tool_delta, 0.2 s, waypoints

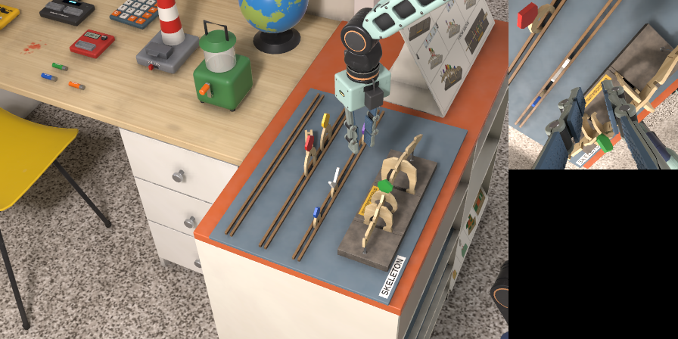R 130 1105 1101, 0 100 -1, 89 0 46, 26. Base. Camera 1277, -7 73 68, 100 9 0

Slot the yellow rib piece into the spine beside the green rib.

R528502504500501518500 B500500500
